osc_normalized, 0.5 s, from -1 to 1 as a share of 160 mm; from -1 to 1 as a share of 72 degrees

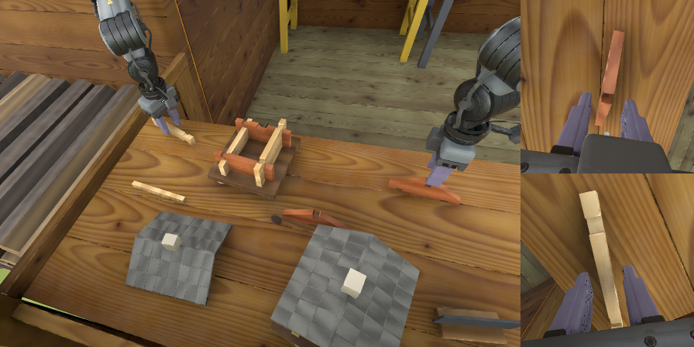R 428 -355 35, 0 -1 -100, 98 -22 0, 36. L 407 361 87, 0 0 -100, -100 -1 0, 36. Camera 884 196 621, -52 -30 -80, -39 92 -9

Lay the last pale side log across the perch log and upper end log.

[-0.003, 0.002, -0.076, 0.000, 0.000, 0.000, 1.00, 0.000, 0.000, 0.000, 0.000, 0.000, 0.000, 0.23]
